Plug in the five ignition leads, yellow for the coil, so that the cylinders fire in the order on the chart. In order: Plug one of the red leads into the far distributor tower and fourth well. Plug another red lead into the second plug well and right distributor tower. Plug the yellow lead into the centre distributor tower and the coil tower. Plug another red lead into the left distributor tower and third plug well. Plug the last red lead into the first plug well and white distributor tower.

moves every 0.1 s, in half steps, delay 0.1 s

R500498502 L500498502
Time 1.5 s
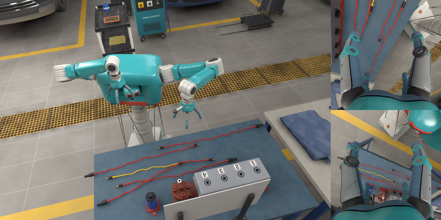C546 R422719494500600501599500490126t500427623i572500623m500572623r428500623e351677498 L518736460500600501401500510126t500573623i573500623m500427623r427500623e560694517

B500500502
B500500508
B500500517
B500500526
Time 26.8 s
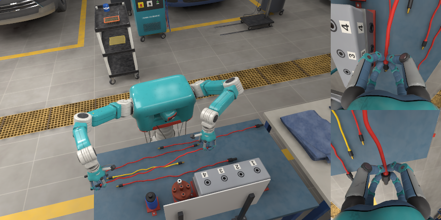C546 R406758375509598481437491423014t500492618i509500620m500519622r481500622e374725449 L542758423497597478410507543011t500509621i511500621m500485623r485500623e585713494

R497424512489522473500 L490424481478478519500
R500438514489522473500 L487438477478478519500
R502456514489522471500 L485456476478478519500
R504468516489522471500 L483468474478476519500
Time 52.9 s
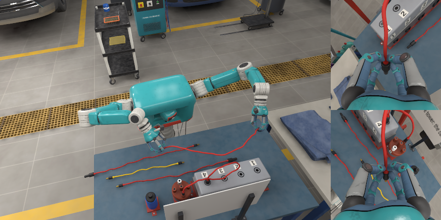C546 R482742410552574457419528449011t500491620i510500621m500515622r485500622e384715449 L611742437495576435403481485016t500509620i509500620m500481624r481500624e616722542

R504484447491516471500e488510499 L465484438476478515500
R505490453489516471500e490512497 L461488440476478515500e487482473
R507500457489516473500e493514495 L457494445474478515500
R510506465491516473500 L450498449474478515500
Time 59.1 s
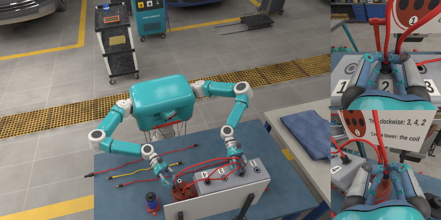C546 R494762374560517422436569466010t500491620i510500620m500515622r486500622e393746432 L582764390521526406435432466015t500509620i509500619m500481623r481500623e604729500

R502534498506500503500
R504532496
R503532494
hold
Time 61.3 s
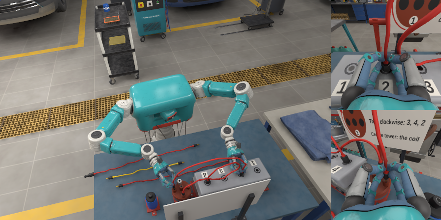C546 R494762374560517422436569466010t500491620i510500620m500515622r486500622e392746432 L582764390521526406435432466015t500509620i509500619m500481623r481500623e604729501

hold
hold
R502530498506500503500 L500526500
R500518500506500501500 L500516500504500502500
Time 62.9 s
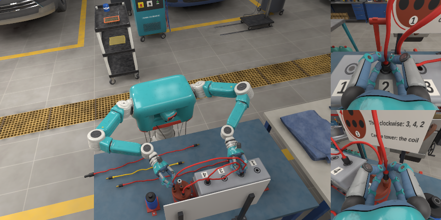C546 R494760374560518422436570467011t500491620i510500621m500515622r486500622e392744433 L582763390521527406435432466015t500509620i509500619m500481623r481500623e605729501

R498470502
R500480502
R500488502m500459464
hold
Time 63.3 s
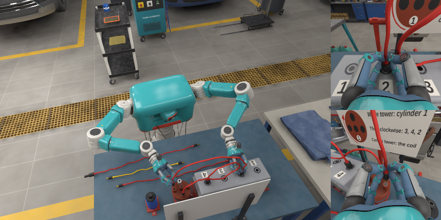C546 R494755374560518422436570467011t500491620i510500621m500515622r486500622e392741434 L582763390521527406435432466015t500509620i509500619m500481623r481500623e604729501

hold
hold
R502512500
R506524497m500459463
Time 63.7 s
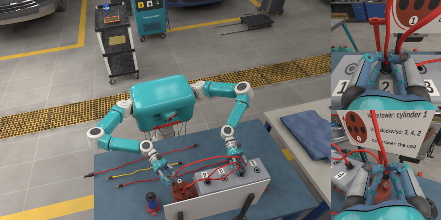C546 R494754374560518422436570467011t500491620i510500621m500515622r486500623e392741434 L582763390521527406435432466015t500509620i509500619m500481623r481500623e604729501

R506528499
R502524500
R500518500
R502512500e504506498
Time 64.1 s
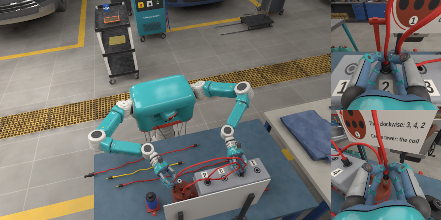C546 R495760373560518422436570467011t500491620i510500621m500515622r486500623e393745432 L583763390521527406435432466015t500509620i509500619m500481623r481500623e605729501

R502508500e506504497
R502508500e504508498
R500512502e502508498
R498512502
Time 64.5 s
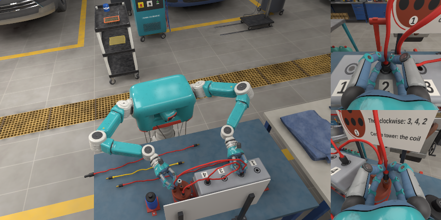C546 R495763373560517422436570467011t500491620i510500621m500515622r486500622e393746432 L583763390521527406435432466015t500509620i509500619m500481623r481500623e604729501

R498512502t500528476i462500460m500457456r543500456
R500510502t500530471i459500453m500455449r545500449
Rt500533467i458500446m500454442r546500442
hold
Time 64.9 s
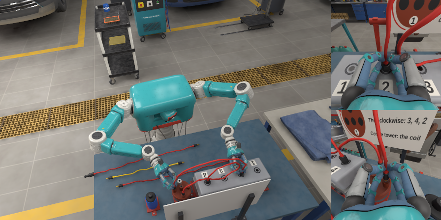C546 R495763373560517422437570466010t500491620i510500620m500515622r486500622e393746432 L583763390521527406435432466015t500509620i509500619m500481623r481500623e604729501

Ri458500447
Rm500454443
R500512500
R500526500504500502500
R500540500506500503500
R500534500
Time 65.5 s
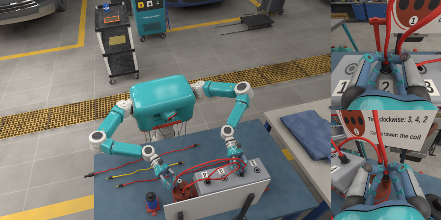C546 R495764373560517422436570466010t500491620i510500620m500515622r486500622e393747432 L583763390521527406435432466015t500509620i509500619m500481623r481500623e604729501

R500532500
hold
hold
R500536500506500503500
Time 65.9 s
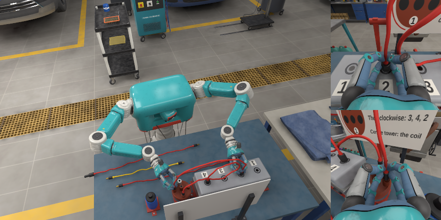C546 R495765373560517422436569466010t500491620i510500620m500515622r486500622e393748432 L583763390521527406435432466015t500509620i509500619m500481623r481500623e604729501

R502538500
R502532500506500503500
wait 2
R500514500502500502500
R500500502500500500500
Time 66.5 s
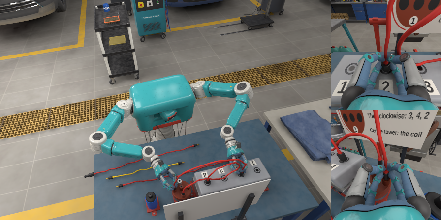C546 R495766373560518422436569467010t500491620i510500620m500515622r486500622e393748432 L583763390521527406435432466015t500509620i509500619m500481623r481500623e604729501

R498498502
R498498502
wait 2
Rt500529472i460500454m500455450r544500450 Lt500471473i462500457m500548448r548500448
Rt500515488i475500479m500469476r530500476 Lt500487490i478500483m500534476r534500476
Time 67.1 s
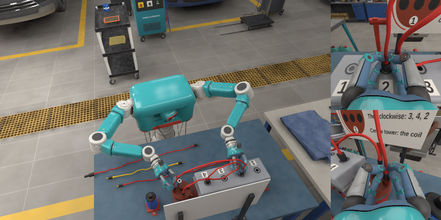C546 R495765373560518422436569467010t500491620i510500620m500515622r486500622e393748432 L583763390521527406435432466015t500509620i509500619m500481623r481500623e605729501

Rt500493501i503500499m500497497r502500497 Lt500511501i508500500m500503496r503500496
Rt500484503i514500503m500510501r490500501 Lt500520504i520500504m500490500r490500500
R500498502t500482504i516500503m500511501r489500501 Lt500522503i522500504m500489499r489500499
Rt500485503i515500503m500511501r489500501 Lt500515503i519500504m500489500r489500500
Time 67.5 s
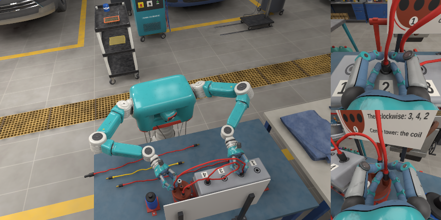C546 R495765373560518422436569467018t500486621i514500621m500517622r483500622e393748432 L583763390521527406435432466026t500517621i515500620m500478623r478500623e604729501

Rt500496501i506500501m500505501r494500501 Lt500505500i507500501m500495500r494500500
Rt500501500i501500500m500501500r499500500 Lt500499500i501500500m500499500r499500500
R497496506m500499500 L497498506m500502500
R491494513r502500500 L496496515r502500500
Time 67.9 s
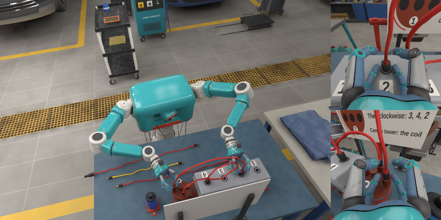C546 R495766373560518422436569467039t500474624i526500623m500526623r474500623e393748432 L583763390521527406435432466047t500530623i531500623m500469623r469500623e605729502

R481490524500498500500t500496500i503500500m500503500r497500500 L492490531500502500500i499500500
R470486538500496502500 L488486550502504498500e514482535
R458480553503494508500 L485480566507506495500e516472549
R449474566504492514500i502500500 L481476579513512492500e517468560
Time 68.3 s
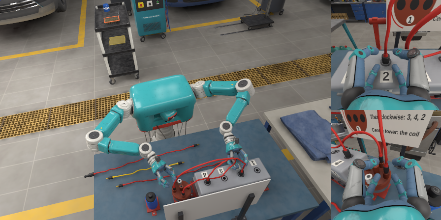C546 R491765378561519423436569466042t500472624i527500623m500527623r473500623e388747434 L581762396520527406434433466045t500529623i530500623m500471623r471500623e607727506

R445474567506490519500 L477476581517516488500e516468565
R442480557509486523500 L472480572520520486500e507468558
R443488543509486527500 L466490552522522485500e496470539
R445496528509484527500 L459498533522522485500
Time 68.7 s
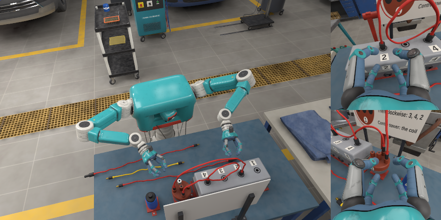C546 R480760391563531429430562464045t500470624i529500623m500529623r471500623e375736443 L576758412512537408425442467045t500529623i529500623m500471623r471500623e610720519

R449502516509484527500 L456504519524522485500
R449508510509484527500 L453508509524524483500
R449510508509484529500 L453510507524524483500
R448510506509486529500 L455512507524522485500
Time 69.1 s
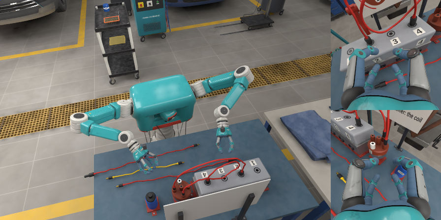C546 R467762396563550440422548459045t500470624i529500623m500529623r471500623e367729453 L565760417501554416413459473045t500529623i529500623m500471623r471500623e606714520

R449510508509486527500 L455512507524522485500
R449512508509484527500 L452512505524524483500e465474476
R451512508509484529500 L452512505524524483500e465478472
R451512508509484529500 L453512507524522485500e466484470
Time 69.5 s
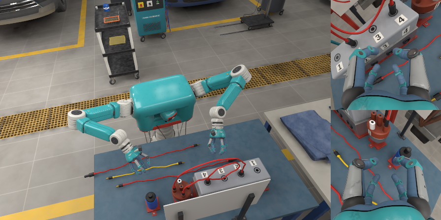C546 R457765397558564450419537454045t500470624i529500623m500529623r471500623e362728458 L557763419496567426406472481045t500529623i529500623m500471623r471500623e599709516

R451512510509484529500 L455514507524522485500
R449510510509484529500 L453512507524524483500
R449510508509484527500 L451512508524524483500
R451512508509484527500 L453512507522524485500
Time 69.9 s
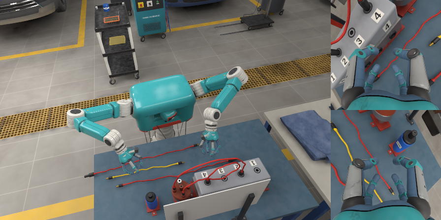C546 R445768400547580463419522445045t500470624i529500623m500529623r471500623e360728460 L545767420493581442401488495045t500529623i529500623m500471623r471500623e592706509

R451512508511484529500 L453512507522524485500
R451510510511484529500 L453512507524522485500
R451512510509484527500 L452512505524522483500
R451512508509484527500 L452512505524524483500
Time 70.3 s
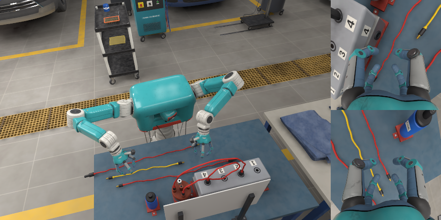C546 R435771401535590474423512437045t500470624i529500623m500529623r471500623e360729460 L536770422493590457400497509045t500529623i529500623m500471623r471500623e585707500

R451512508509486529500 L453512507524524485500
R453512507509486529500 L451512508522522485500
R451514508509484527500e504494500 L450514506522522485500e439510461
R449520510509484527500 L450518506524522483500
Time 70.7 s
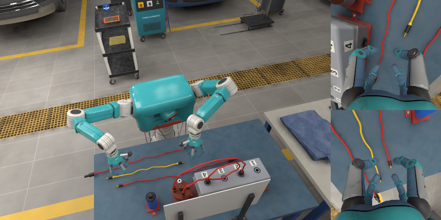C546 R424774403518597484429501429045t500470624i529500623m500529623r471500623e360729460 L526773423499597474404506527045t500529623i529500623m500471623r471500623e574710491

R449526510509484529500 L451526508524524483500
R449536508509486529500 L449536508522524485500
R451542508507486525500 L451542508520520486500
R455544507507486523500 L455542507519518488500
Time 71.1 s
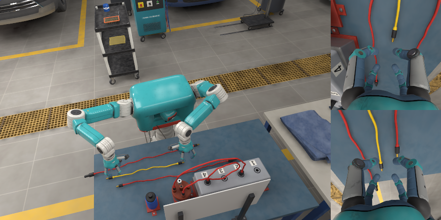C546 R411782405497600493440492420045t500470624i529500623m500529623r471500623e360729459 L514781425508599493412511547045t500529623i529500623m500471623r471500623e560714482

R462536506506490519500 L464536506515514490500
R476524505505494511500 L476526503511510493500
R486514504503496506500 L486514504506506495500
L494504503
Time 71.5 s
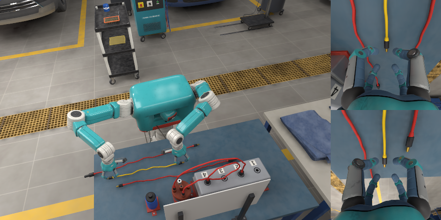C546 R404789406486599497447490416045t500470624i529500623m500529623r471500623e360731459 L508788426515599502418511556045t500529623i529500623m500471623r471500623e549721476

hold
hold
hold
R502508504 L492508499
R507522505500502500500 L484522498
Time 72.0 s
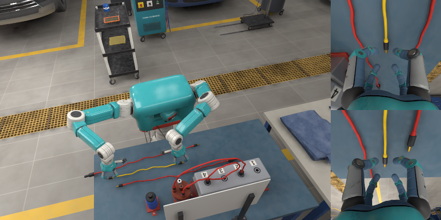C546 R403790406485599497448489415045t500470624i529500623m500529623r471500623e360731459 L507789426516599503418511557045t500529623i529500623m500471623r471500623e548722476

R507536505500504500500 L477536497500498500500
R509542505 L475542495
R508536503 L479536496500498500500
R506526501 L488528499
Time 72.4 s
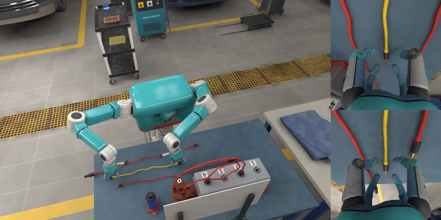C546 R405797407485599497446489416045t500470624i529500623m500529623r471500623e360733457 L503796425516599503418511556045t500529623i529500623m500471623r471500623e544727474

R502516504 L494518501
R502508504 L496512500
R500506502
hold
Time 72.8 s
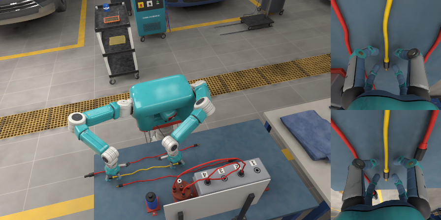C546 R406801408485599497446489416043t500472623i529500623m500529623r471500623e360734456 L501800425515599503417511555044t500528623i529500623m500471623r471500623e543730472

Rt500503501i496500500m500495500r505500500 Lt500497501i497500501m500503501r503500501
Rt500511501i488500500m500487500r513500500 Lt500490501i489500501m500511501r511500501
Lt500489500m500512500r512500500
Rt500512500i488500500m500487500r513500500 Lt500488500i488500500m500513500r513500500
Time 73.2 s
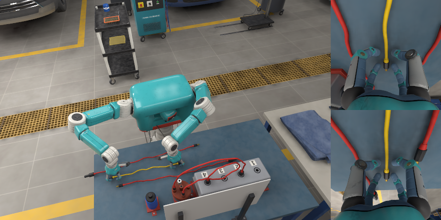C546 R406801408486599497446490416036t500476623i526500623m500525624r475500624e360734456 L501800425515599503417511555038t500525623i526500623m500473624r473500624e543730472

Rt500503500i494500500m500497499r503500499 Lt500494500i494500500m500507499r507500499
Rt500515491i477500486m500475484r525500484 Lt500484491i476500486m500525485r525500485
Rt500530476i459500462m500456459r544500459 Lt500470476i459500462m500543460r544500460
Rt500536464i457500444m500452440r548500440 Lt500465464i457500444m500547440r547500440
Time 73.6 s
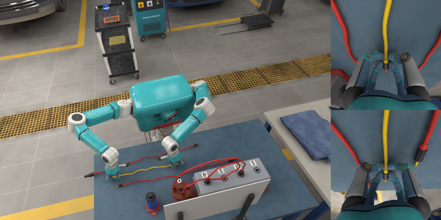C546 R406802408485599497446490416013t500489621i511500621m500516622r484500622e361734456 L501801425515599503417511555013t500511621i511500621m500484623r484500623e543730472

R500496502t500533468i459500448m500454443r546500443 L500496502t500470473i461500456m500545452r544500452
R500486502r546500444 L498486502t500474480i465500467m500541463r540500463
R502472502i460500449m500454444e504486504 L496472500t500476481i467500469m500540465r539500465
R506454503 L492454501e489480509
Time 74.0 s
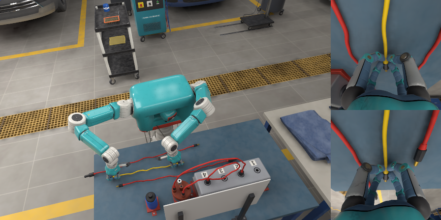C546 R406801408485599497446489416011t500490620i510500620m500515622r486500622e361734456 L501801425516599503417511555012t500510620i509500620m500485622r486500622e542730472

R511444505 L490446501t500475481e485476512
R509452505 L490452499e487484508
R506464503 L492464501e496496502
R504480502 L496480500i466500468
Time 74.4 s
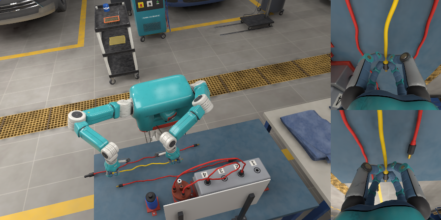C546 R408792408485599497446489416011t500490620i510500620m500515622r486500622e362730457 L499791424515599503417511555012t500510620i510500620m500485622r486500622e540726474

hold
hold
hold
R502486500498504496500 L502488500496498502500
R506474497495506493500 L504474498493494505500
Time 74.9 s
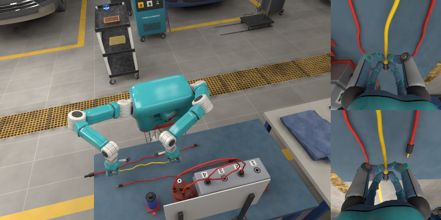C546 R408789408485599497446489416011t500490620i510500620m500515622r486500622e362730457 L498789424515599503417511555012t500510620i510500620m500485622r486500622e540726474

R509456495492510487500 L506456495489490509500
R511442493492512481500 L505442493483486514500
R513428490489516477500 L509428491480482516500
R517416488487518473500 L511416491476480517500
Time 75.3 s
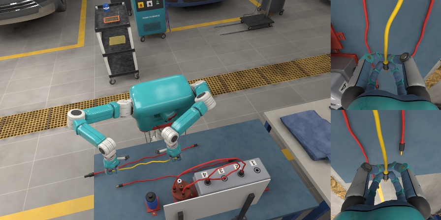C546 R410781406494600493440491421011t500490620i510500620m500515622r486500622e360729459 L499781423509600496413510548012t500510620i509500620m500485622r486500622e545721477

R519412488485520472500 L511412489476480519500
R519414488485520472500 L511414489476480519500
R521420488487520471500 L511420487476480519500
R523426487487520471500 L508428485474478519500e526462533
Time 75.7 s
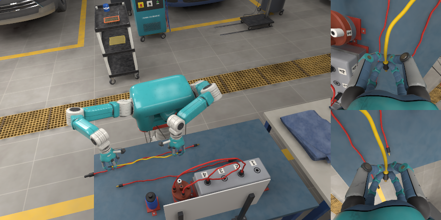C546 R414766403510598483429495430011t500490620i510500620m500515622r486500622e359727463 L501765420499598481407506535012t500510620i509500620m500485622r486500622e553711483

R527438487485520472500 L506440485474478519500
R531450486485518472500 L506452483476480519500
R536464484487518471500 L506464479476480519500
R540474481487520471500 L503472477474478519500
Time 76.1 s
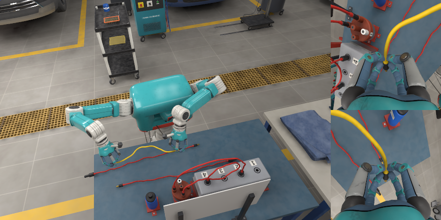C546 R421751399528591469418506443011t500490620i510500620m500515622r486500622e358726465 L503750415489591460402496518012t500510620i510500620m500485622r486500622e559705489

R538478484485520472500 L501478478474478519500
R538478484485520472500e499496506 L501480478474480519500
R540478483485520474500 L503478477474480519500
R542478483485518474500 L503480477476480519500
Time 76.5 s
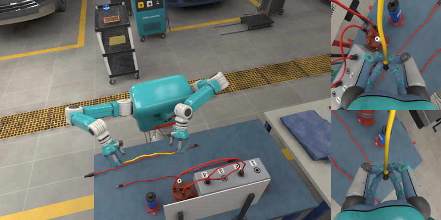C546 R430746394540579454413518454011t500490620i510500620m500515622r486500622e358726465 L504745409484579441401484504012t500510620i510500620m500485622r486500622e562702493

R542482483487518471500 L501480478476478519500
R540484481487520471500 L501482478476478519500
R540490481485520472500 L501486476474480519500
R542496481485518472500 L503494473474480519500
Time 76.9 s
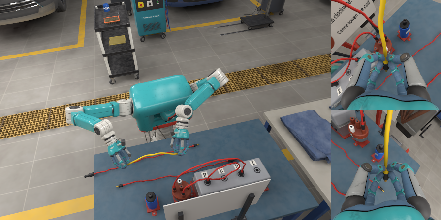C546 R439742390547565440412532465011t500491620i510500620m500515622r486500622e359725464 L504741404485565426405470493012t500510620i510500620m500485622r486500622e561698497

R544506481487518471500i460500450 L503500471476478519500
R544512481487520471500 L505504469476478519500
R544516479487520471500 L504508467476478519500e484514480
R546516477487518473500 L502508468474478519500e492526469
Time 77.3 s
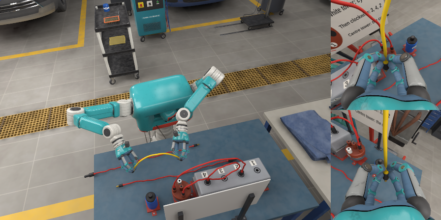C546 R449743384549547427415546473011t500491620i510500620m500515622r486500622e361726461 L505741397489548413412455486012t500510620i510500620m500485622r486500622e555696498

R545518473487518473500 L502512462476480519500e490532463
R541520467487516475500 L501514458478482517500e485536459
R536524460490514479500 L498520452482484514500e481542456
R531526454490512481500 L498524448483488512500e477548454
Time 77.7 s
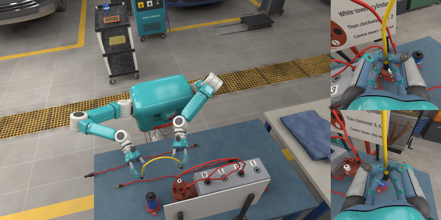C546 R457747379547532418422558478011t500491620i510500620m500515622r486500622e368728452 L506744389496533406420443483012t500510620i510500620m500485622r486500622e553703490

R527524455492510485500 L498524448487490510500
R519520460495508489500 L499522454491492507500
R515512472495506493500 L498514468493494505500
R508508483498504496500 L500506482494496503500
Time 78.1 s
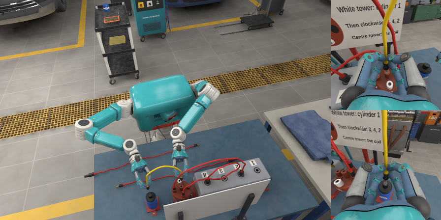C546 R464753368542521412428567481010t500491619i510500620m500515622r486500622e375734444 L506750377503522403427434482012t500510620i510500620m500485622r486500622e548713481

R503502494498502498500 L499500494
L500498500
R500498502
hold
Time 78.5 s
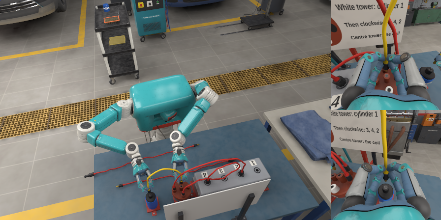C546 R465754365541518411429568481010t500491619i510500620m500515622r486500622e377736442 L506751374505520402428432483012t500510620i510500620m500485622r486500622e547716479

R500500502 L500500502
R497508506e498498502 L498508504
R495518509 L497518506
R497520508 L497522506
R498520504 L498520504
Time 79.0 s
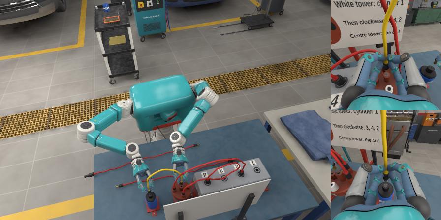C546 R465756366541518411429568481010t500491619i510500620m500515622r486500622e377737442 L506753374505520402428432483012t500510620i510500620m500485622r486500622e547717479

R500516502 L500516500
R500510500 L500510498
R500508500 L500508498
R502508500 L500508500
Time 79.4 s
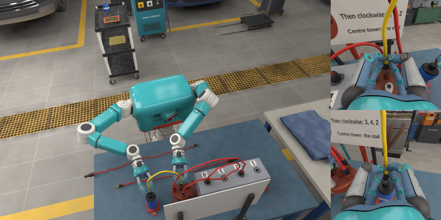C546 R465761366541518411429568481010t500491619i510500620m500515622r486500622e377739441 L505758374505520402428432483012t500510620i510500620m500485622r486500622e547719478

R500510502 L500510502e496502498
R498510502e500516496 L500514502t500472476i463500461m500543457r542500458
Lt500470472i461500455m500545450r544500451
Lt500468467i460500448m500546443r545500444
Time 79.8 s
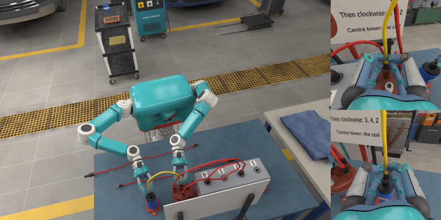C546 R465763367541518411429568481010t500491619i510500620m500515622r486500622e377741441 L506759375505519402428432483012t500510620i509500620m500485622r486500622e546719477

R500504500 Lt500468468
Lm500545444
Li460500449
R500504500 L498504500
R500512500502500502500 L500512500502500502500r545500445
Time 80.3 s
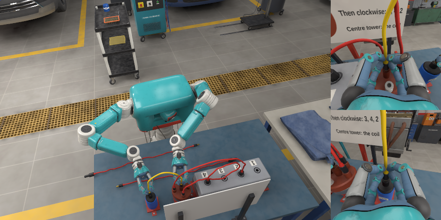C546 R465763366541518411429568481010t500491619i510500620m500515622r486500622e376742440 L505760374505520402428432483011t500510620i509500620m500485622r486500622e546720477

R500520500504500502500e500514496 L500522500504500502500
R500528498e499524494 L500532498506500499500
R500534496506500501500e499526494 L498538498506500499500
Re500518496 L500538498
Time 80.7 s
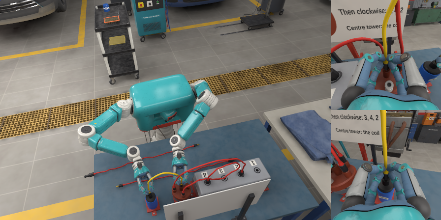C546 R465764367541518411429568481010t500491619i510500620m500515622r486500622e376744440 L506760375505520402429432483011t500510620i509500620m500485622r486500622e546721477

R500526498 L500530498
hold
hold
R500532498506500503500e500520496 L500534498
